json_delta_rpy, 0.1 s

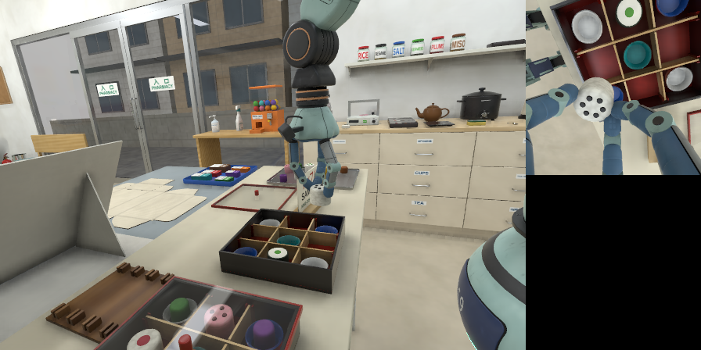R 316 -117 149, 0 -1 -100, 69 -72 0, 24, tips 0 -47 147, 6 2 147, -6 2 147. Base. Camera 206 392 320, 38 -88 -27, -92 -38 -7

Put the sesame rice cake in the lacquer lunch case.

{"arm": {"position": {"x": -0.6, "y": 1.8, "z": -17.8}, "rotation": {"roll": -0.1, "pitch": 0.1, "yaw": 0.5}, "grip": 0.15}}
